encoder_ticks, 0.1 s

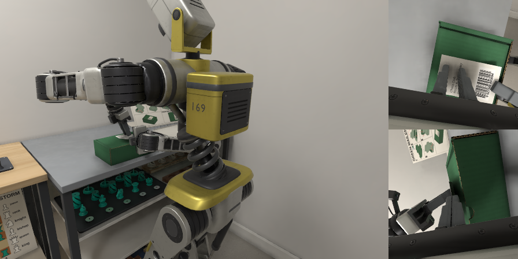R joints 18 5 -75 106 -61 -101 -16, 396 -18 892, 93 -31 -21, -22 0 -98, 0. L joints 84 17 -96 79 -84 63 -31, 484 -28 890, -1 -35 -94, -100 1 0, 19. Torso joints 410. Base. Camera -428 494 1217, 65 -71 -29, -73 -68 3
2251,2110,1190,3253,1353,903,1861,0,3005,2238,953,2948,1097,2769,1696,19,410,0,0,2048

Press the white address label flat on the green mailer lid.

2251,2110,1190,3254,1352,903,1861,0,3003,2238,951,2948,1095,2767,1696,19,410,0,0,2048
